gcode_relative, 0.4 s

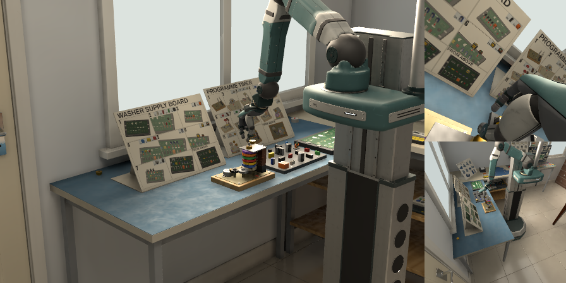R -6 -504 918, 0 1 -100, -16 -99 -1, 15, tips 20 28 123, 15 72 125, 7 43 74. Base. Camera 1511 1176 1625, -60 -74 -31, -78 63 -1

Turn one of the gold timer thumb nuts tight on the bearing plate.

G91 G1 X-6.8 Y17.4 Z-0.3 A-0.2 B-0.1 C-1.3 S19.8
M100 (thumb) -3.2 -5.1 0.7
